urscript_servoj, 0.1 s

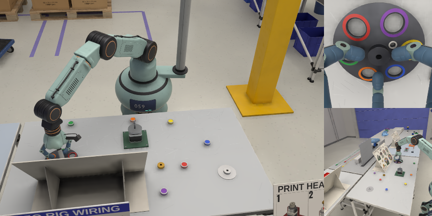R joints 30 50 61 5 62 -2, 543 -326 19, -1 0 -100, 87 -50 0, 42, tips 0 -29 132, 25 15 132, -25 14 132. Torso joints 268. Base. Camera 1454 64 990, -79 2 -61, 1 100 2
servoj([0.5276, 0.8806, 1.0613, 0.0793, 1.0811, -0.0355])
rq_move(180)
set_thumb([0.000, -0.029, 0.132])
set_index([0.025, 0.015, 0.132])
set_middle([-0.025, 0.014, 0.132])
set_torso([0.268])
set_base([0.000, 0.000, 0.0000])

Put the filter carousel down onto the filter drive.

servoj([0.5247, 0.8970, 1.0667, 0.0800, 1.0574, -0.0347])
rq_move(198)
set_thumb([0.000, -0.023, 0.132])
set_index([0.021, 0.013, 0.132])
set_middle([-0.021, 0.012, 0.132])
